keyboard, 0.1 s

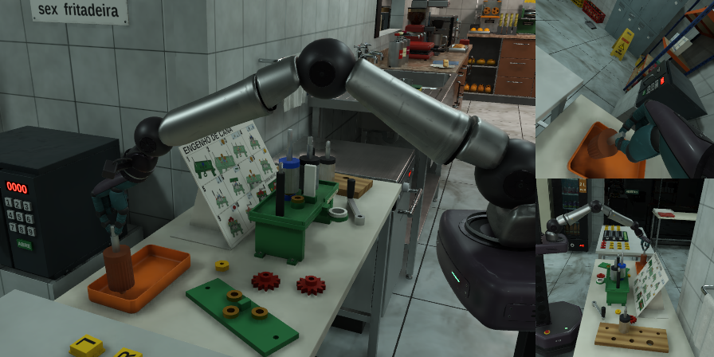R -319 466 967, 1 100 0, -91 1 41, 1, tips 16 35 124, 17 56 125, 6 45 63, -10 43 56, -22 42 51. Base. Camera 1380, 0 34 94, 100 -1 0

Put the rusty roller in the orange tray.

> d3 f2 w8 x1
